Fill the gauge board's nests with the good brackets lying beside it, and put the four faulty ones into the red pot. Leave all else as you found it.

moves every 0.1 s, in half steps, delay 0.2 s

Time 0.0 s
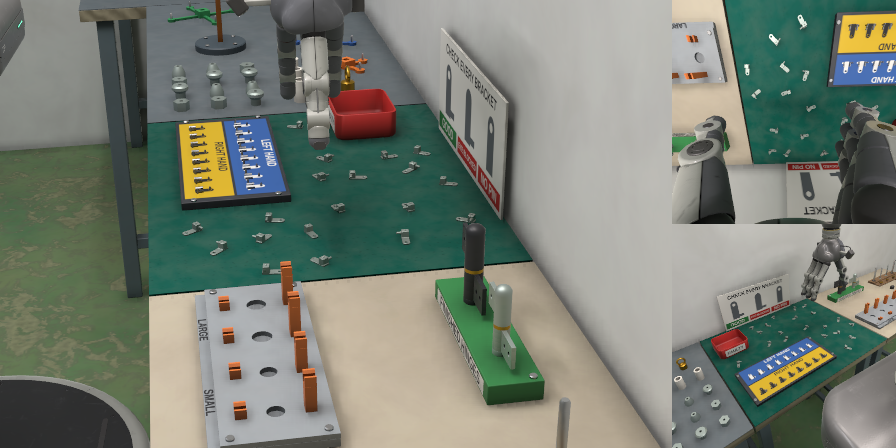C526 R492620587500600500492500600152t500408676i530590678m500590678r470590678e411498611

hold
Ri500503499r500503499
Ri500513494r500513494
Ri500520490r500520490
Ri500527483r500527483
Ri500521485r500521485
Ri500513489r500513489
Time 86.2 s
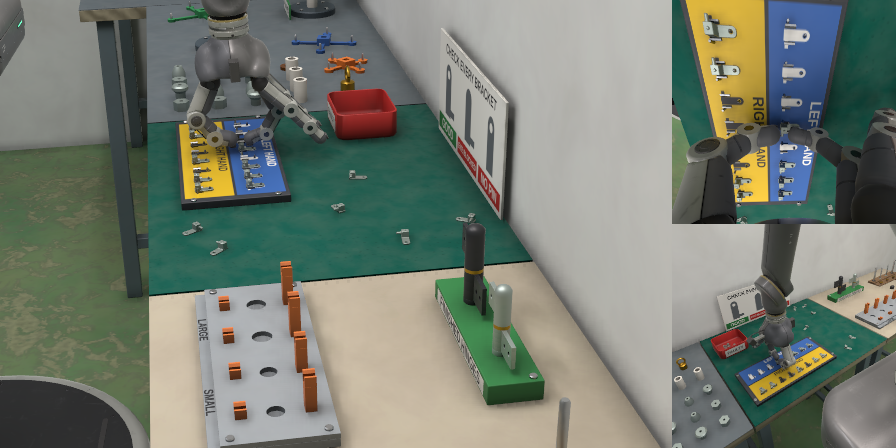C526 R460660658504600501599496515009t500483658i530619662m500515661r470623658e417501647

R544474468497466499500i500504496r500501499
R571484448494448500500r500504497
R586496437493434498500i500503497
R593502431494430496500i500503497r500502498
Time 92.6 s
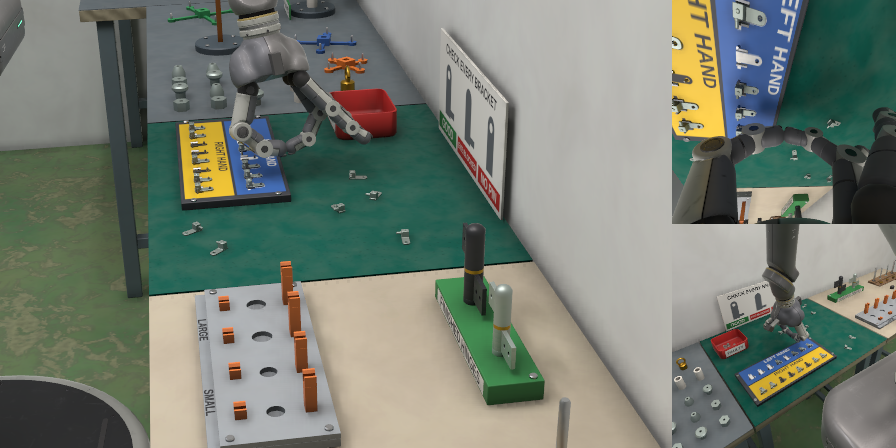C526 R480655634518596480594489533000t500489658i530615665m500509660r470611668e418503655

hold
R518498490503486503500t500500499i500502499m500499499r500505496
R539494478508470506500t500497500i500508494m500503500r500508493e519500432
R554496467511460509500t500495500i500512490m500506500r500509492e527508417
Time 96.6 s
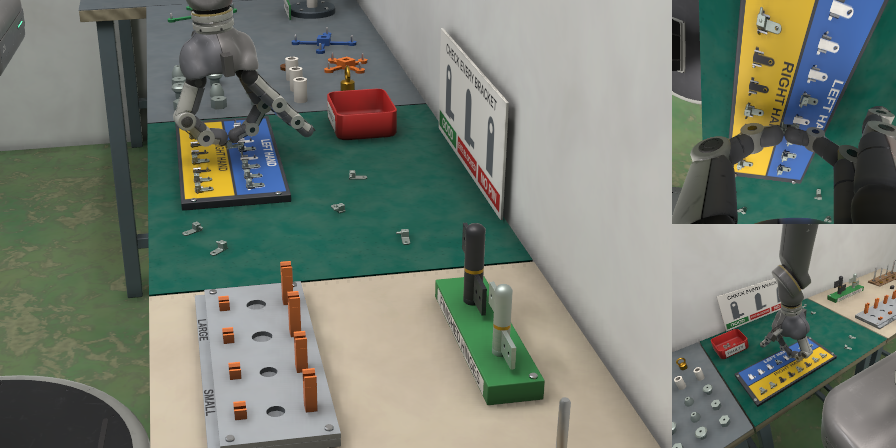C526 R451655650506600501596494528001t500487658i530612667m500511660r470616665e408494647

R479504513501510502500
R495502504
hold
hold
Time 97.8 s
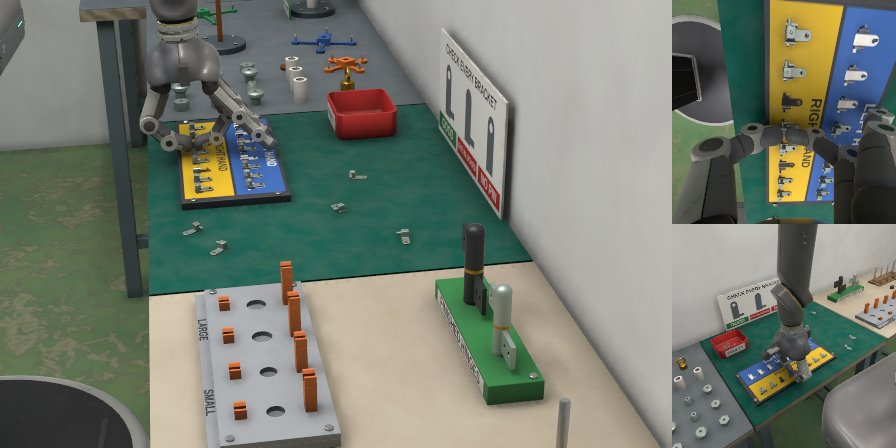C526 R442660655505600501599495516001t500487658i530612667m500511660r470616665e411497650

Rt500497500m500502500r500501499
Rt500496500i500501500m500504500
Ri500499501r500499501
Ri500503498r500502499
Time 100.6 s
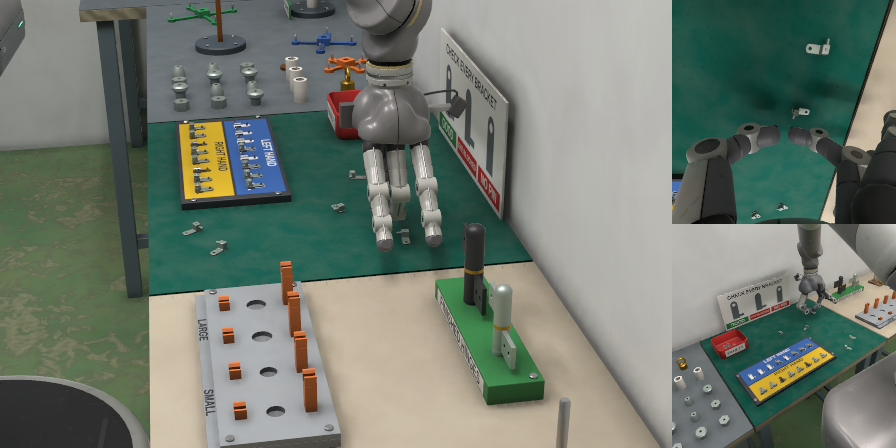C526 R518658587500600495510495401009t500483658i530625657m500515660r470623659e446539632

R500498500
hold
R500504500
R500516500
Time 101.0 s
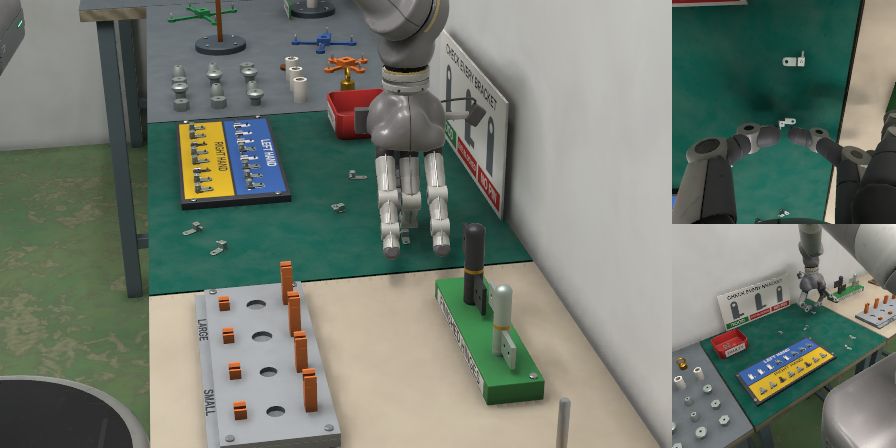C526 R521659585500600495506495400009t500483658i530625657m500515660r470622659e447540632

R501528502497500499500
R501524502
R500512500t500504500m500495500r500502498
Rt500505500
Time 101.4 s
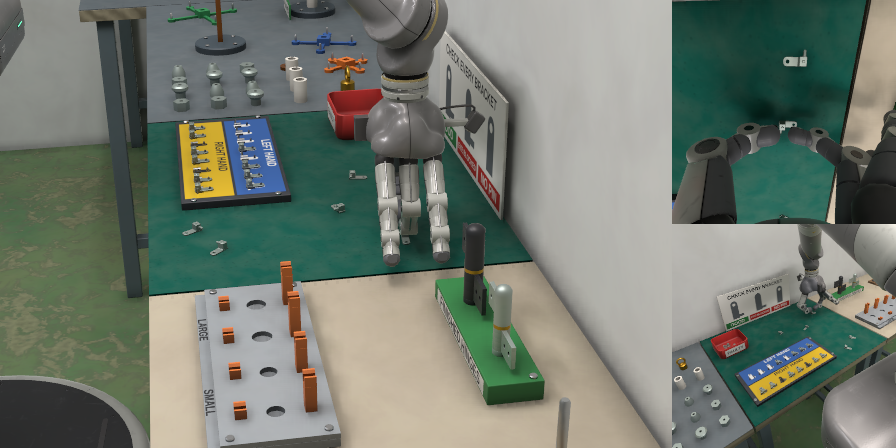C526 R521663585501600494506494400009t500483658i530625657m500515660r470622659e447543632

Rt500505500m500494500
Rt500504500m500495500
Rt500500499i500498502m500497498r500502498
Rt500500498i500494505m500497497r500499500
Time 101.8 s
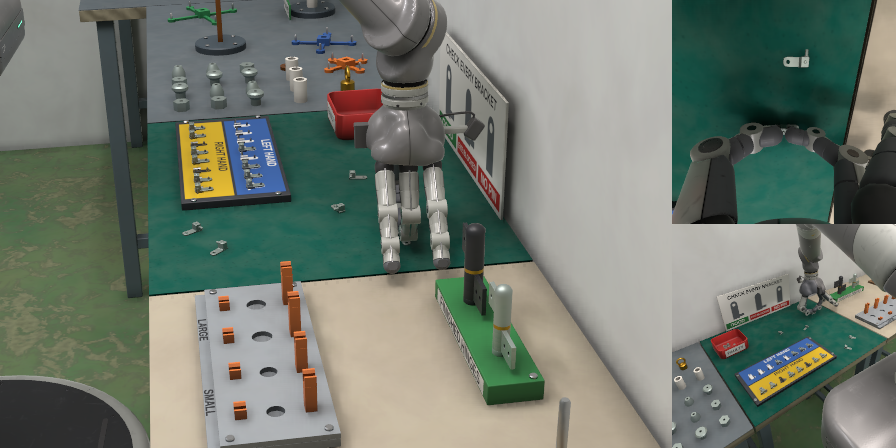C526 R521663585501600494506494400001t500487659i530625657m500511661r470621660e447543632

R500500500i500493506r500498502
R500490500i500492506r500498501
R496478506500498500500t500502499i500493506m500498499
R479470524500484500500i500493505r500501499
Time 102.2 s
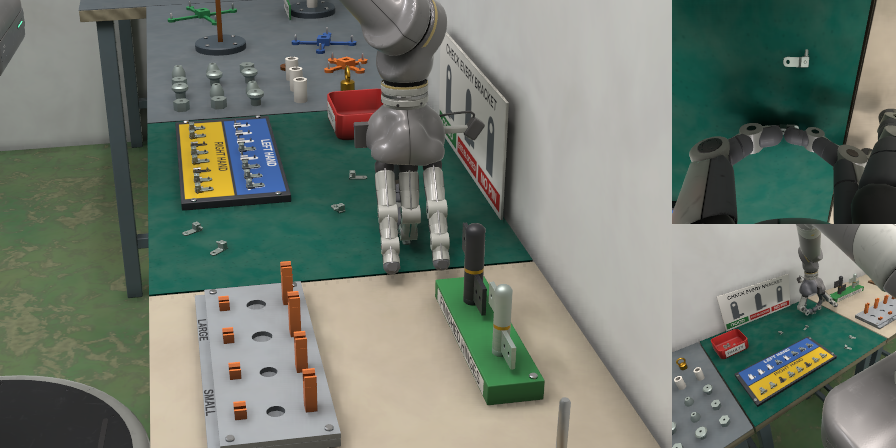C526 R521663585501600494506494400001t500486658i530619662m500510660r470617664e447542632

R458470546500466500500
R435478571500448500500i500498501r500504497e462422536
R418488589501434502500i500499500r500503497
R410492596501430502500
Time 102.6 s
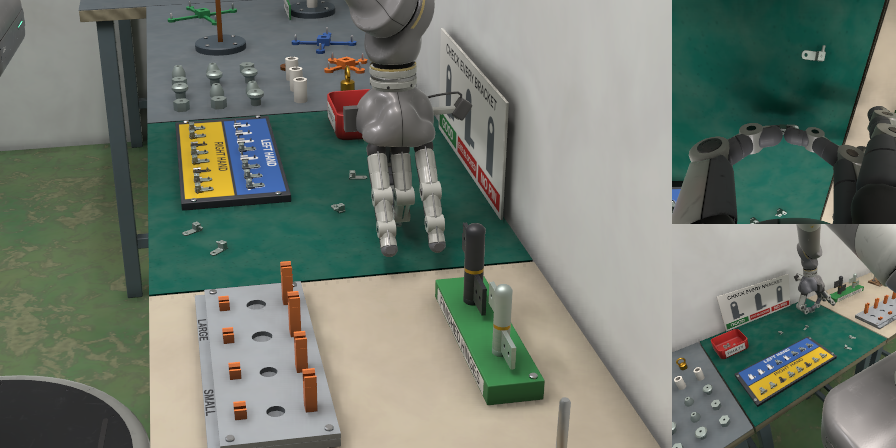C526 R514657592503600494524494403001t500486658i530611667m500510660r470614666e441529637

R412492595501430502500
R412494595501428502500
R412496595501428502500
R411496593501430502500
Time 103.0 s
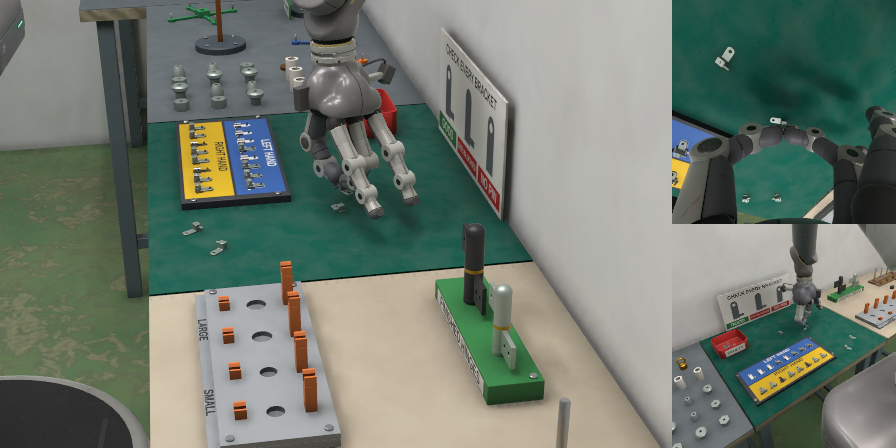C526 R495656613505600496571494430001t500486658i530610667m500510660r470611668e429512642

R412496595501430502500
R412498595501430502500
R415502592501432502500
R432504574501444502500
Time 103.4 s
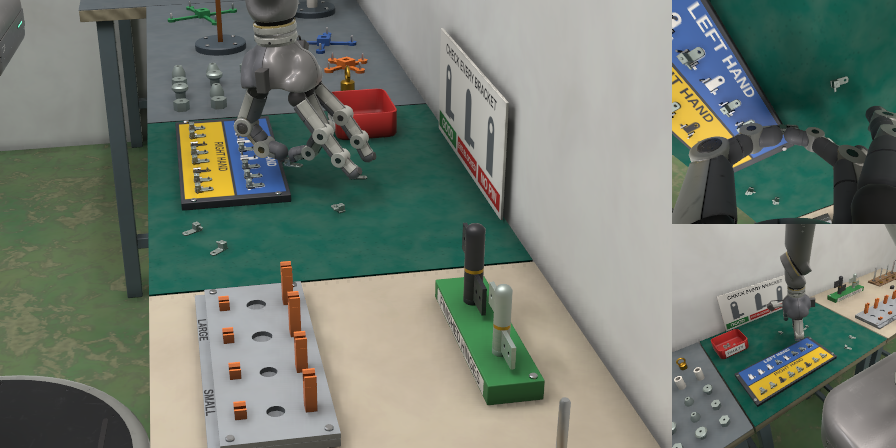C526 R476655634507600499597493477001t500486658i530610667m500510660r470611668e418501644

R452506552501460502500
R477504527501482502500
R492502509501496502500
hold
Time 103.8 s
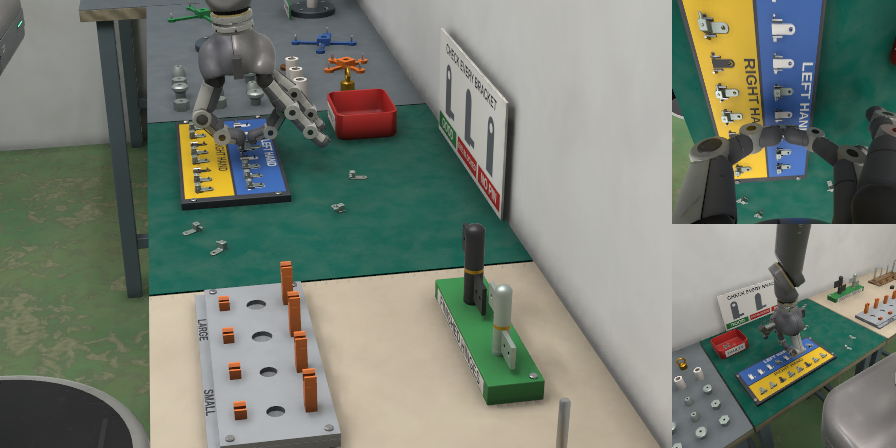C526 R462656649506600501599494515001t500486658i530610667m500510660r470611668e414498646

hold
hold
hold
R501512497
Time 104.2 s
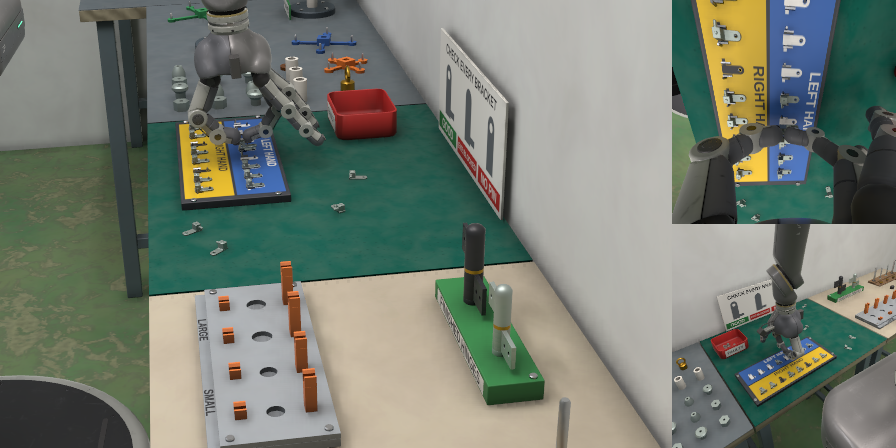C526 R462656649506600501599494516001t500486658i530610667m500510660r470611668e414498646

R499524498499502503500
R500522500
R500514500500500500500
R499506498
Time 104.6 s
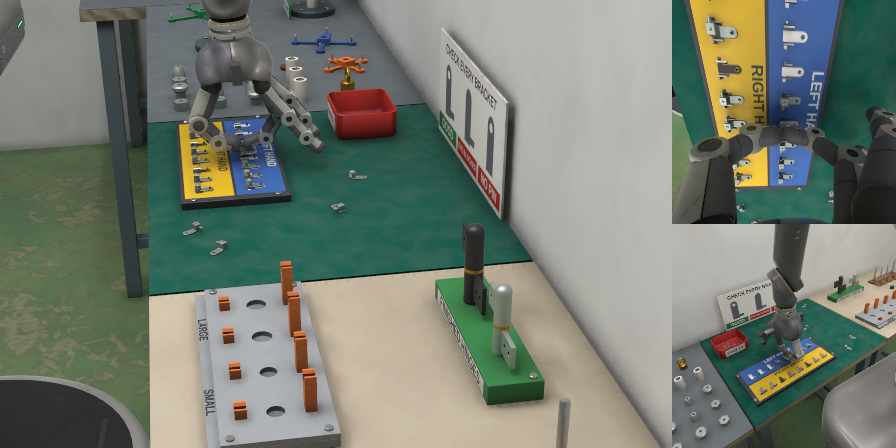C526 R462660649504600501599496515001t500486658i530610667m500510660r470611668e417501647

R499504498r500505496
Rt500501500m500499500r500502499
Rt500499500m500501500r500501500
Rt500497500m500502500
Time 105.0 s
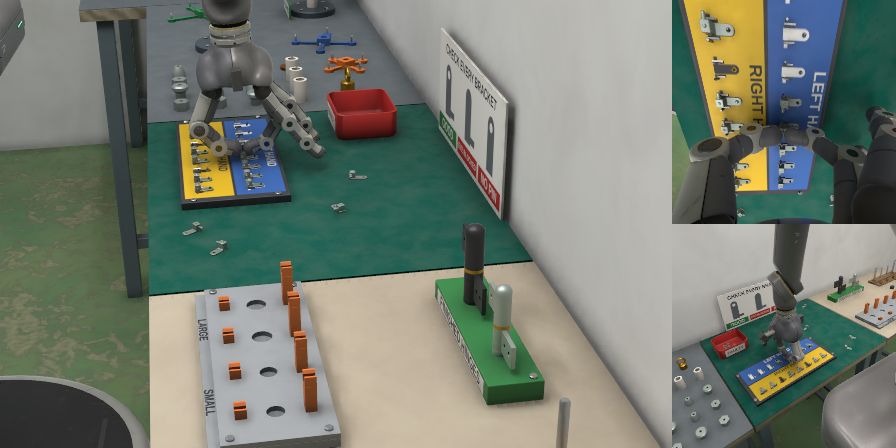C526 R462660649505600501599495515001t500486658i530610667m500511660r470611668e418501646

Rt500496500m500503500
Rt500498500m500503500
Rt500499500i500506496m500503500r500507495
Ri500509494r500510492
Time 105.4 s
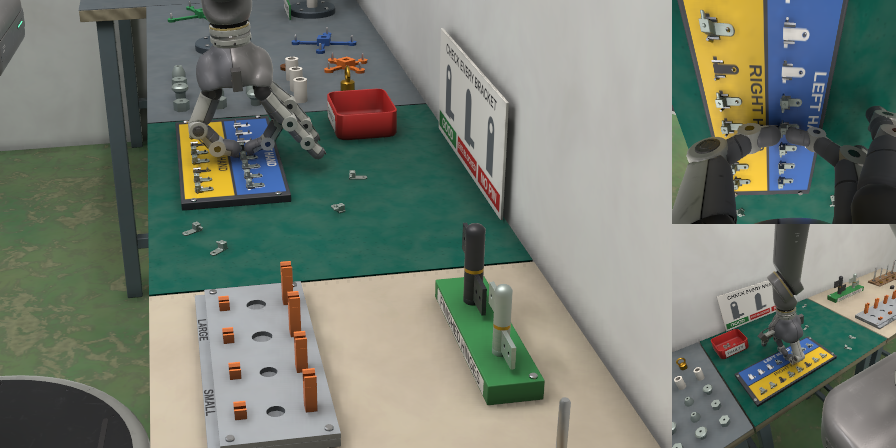C526 R462661649505600501599495515007t500483658i530610667m500513660r470610669e418502646

R500498500i500510493r500510492
R500488500i500508494r500509492
R503478497500504500500i500505496r500508493
R520472478500518500500i500503497r500505496
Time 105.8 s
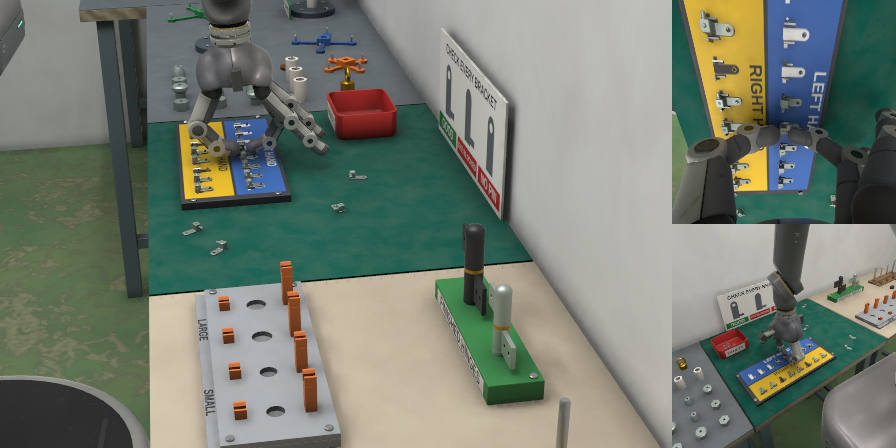C526 R462660649505600501599495515009t500483658i530621660m500515660r470618663e417501646

R540474455500536500500i500502498r500505496
R562486428500556500500r500504496
R578498412500570500500
R584506406500576500500r500503497
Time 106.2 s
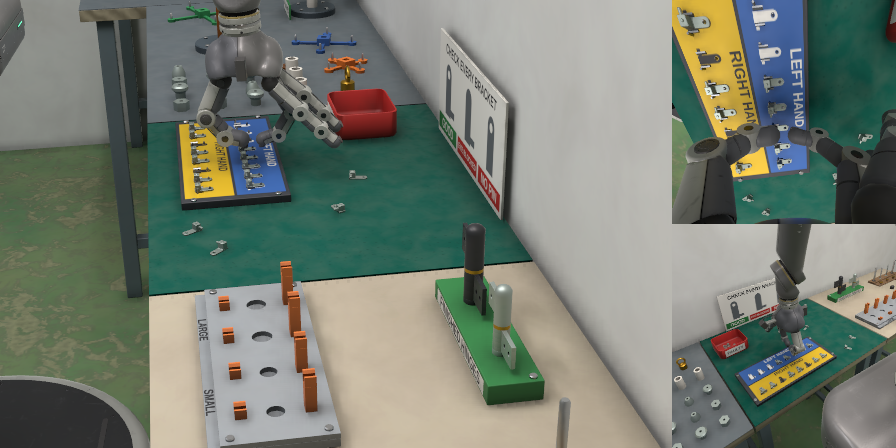C526 R470655639505600500599495488009t500483658i530624657m500515660r470622659e417500645

R584508404500578500500r500505496
R584508404500578500500
R581510407497574499500r500503497
R565512425497560499500
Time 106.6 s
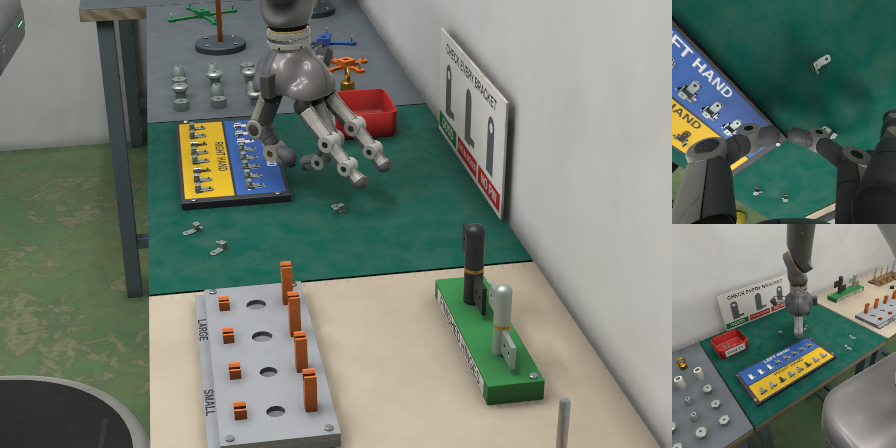C526 R489656618503600498576496435009t500483658i530624657m500515660r470624657e428511643

R546512449499542498500
R525508473499522498500
R508502491
hold
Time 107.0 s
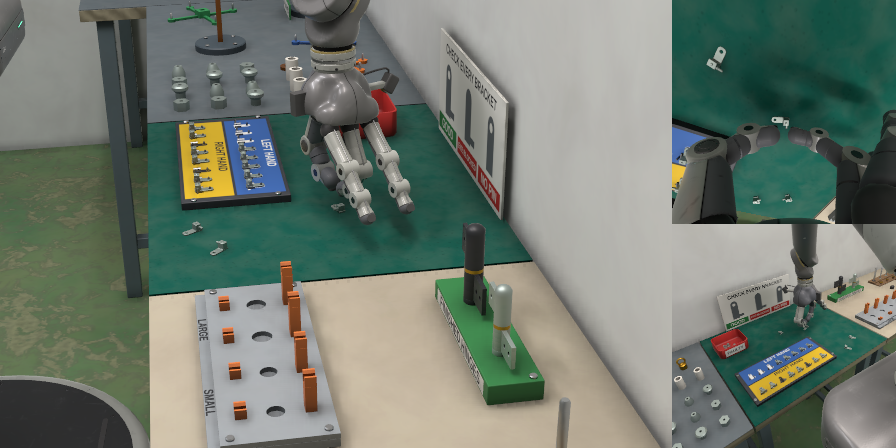C526 R499659606502600496549496413009t500483658i530624657m500515660r470625656e436520641

hold
R499516503499498498500
R499530503
R498526501497498499500
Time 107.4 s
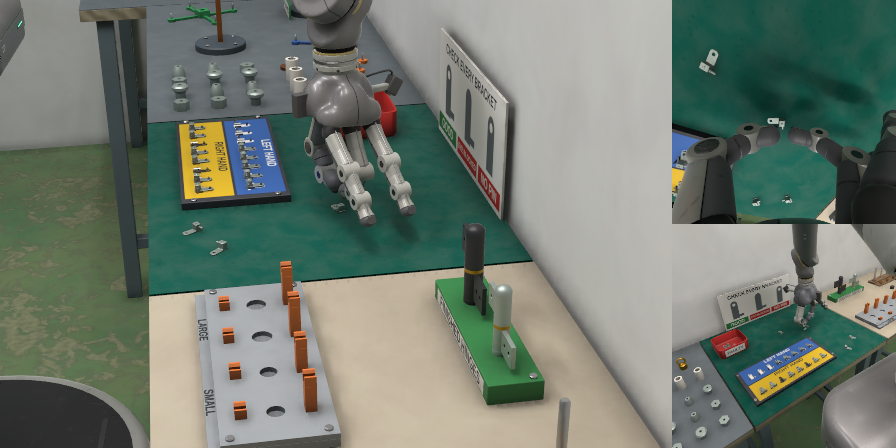C526 R499660606503600496549495413009t500483658i530624657m500515660r470625656e436521641

R500512500t500504500m500496500
R498504501t500505500m500495500
Rm500495500
R500500500t500504500m500495500
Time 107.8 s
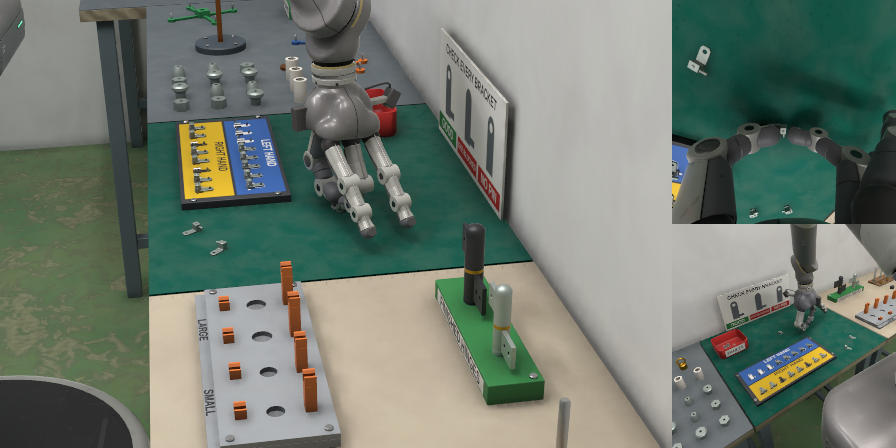C526 R499663606503600495550494414004t500485658i530624657m500512660r470625656e437523642

R500498500t500500499m500499499r500499501
R500490500i500495504m500497498r500495505
R496478501500504500500t500501498i500493506r500493506
R477470514500524500500t500503499i500493506m500497499r500493506
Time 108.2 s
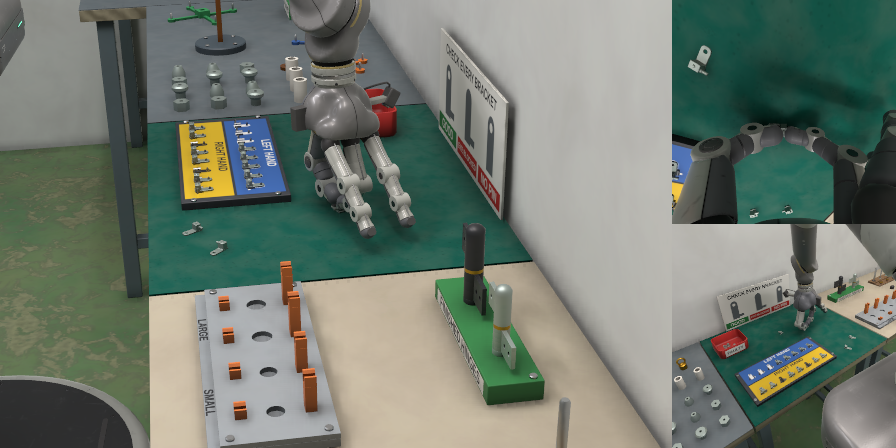C526 R499663606503600495550494414001t500486658i530623658m500511660r470624658e437522642

R453472529500548500500t500503499i500493505r500495504
R428478543500572500500i500493505r500495504
R412486551500590500500
R402492554500598500500i500497502m500496498
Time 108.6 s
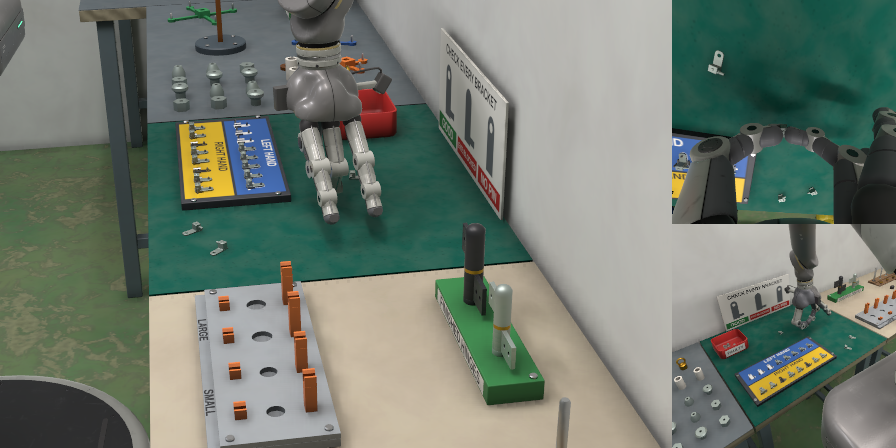C526 R490657612502600494518494402001t500486658i530614665m500511660r470616664e431515650

R402494554501600502500
R402494554501598502500
R403496556501598502500e447492581
R401498557501600502500e447496579
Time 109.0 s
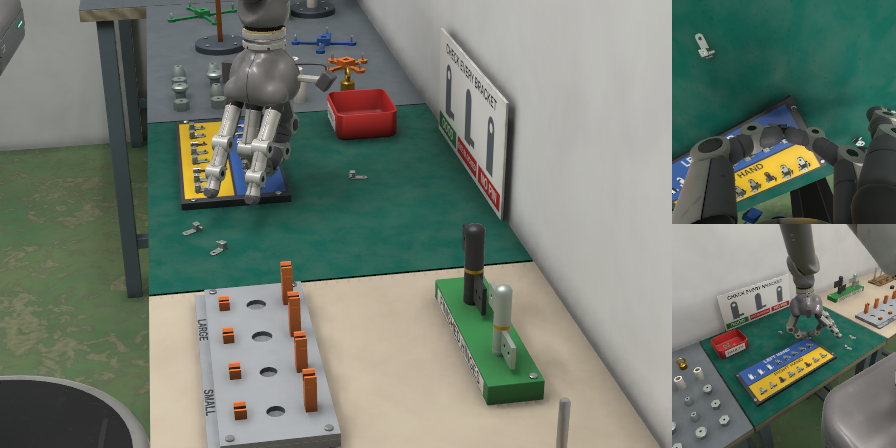C526 R468655624498600495445495416001t500486658i530611667m500511660r470614666e420510667

R406500553499596503500e447496569
R423504541499578503500e458500550
R444508529501554502500e472504535
R472506516501528502500
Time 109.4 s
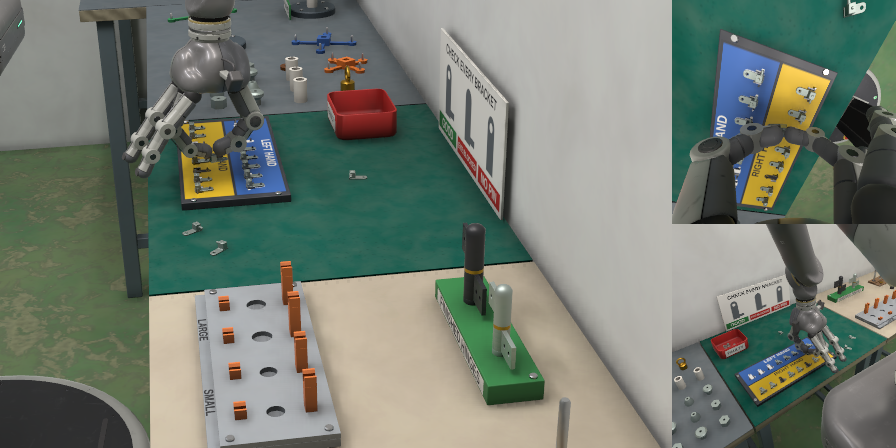C526 R448655635495600498404495472001t500486658i530611667m500511660r470614666e409509681

hold
hold
hold
R500512500
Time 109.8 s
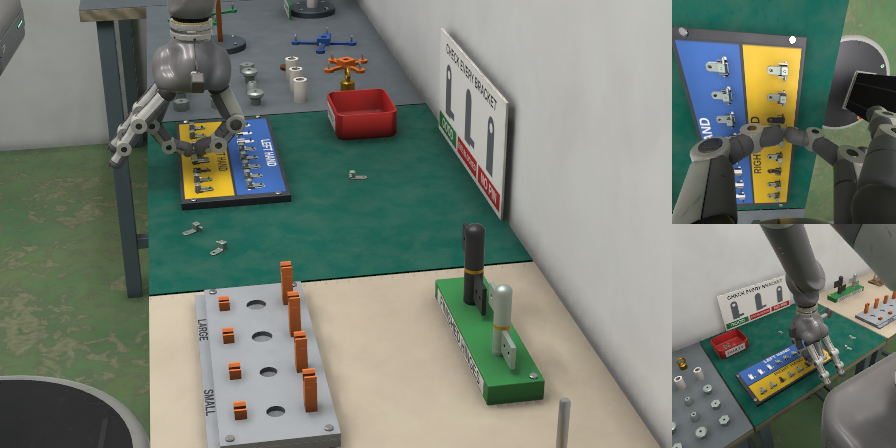C526 R445656637494600498401494484001t500486658i530611667m500511660r470614666e407510684

R500524500502500499500
R501522497
R501512497
R500506500
